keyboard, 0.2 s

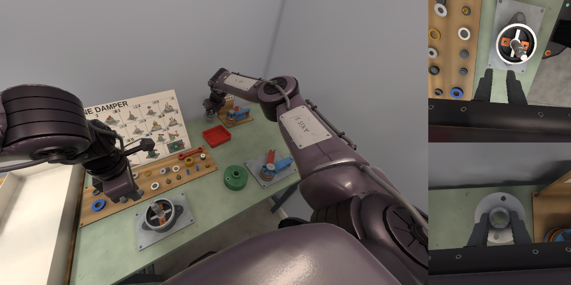R -19 488 709, -22 88 41, 88 0 48, 31. L -223 390 175, 0 100 0, 53 0 -85, 21. Base. Camera 568, 0 73 69, 100 0 0

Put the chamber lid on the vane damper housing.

R> a7 r23 s20 q4 x31 L> a40 f19 w17 q6
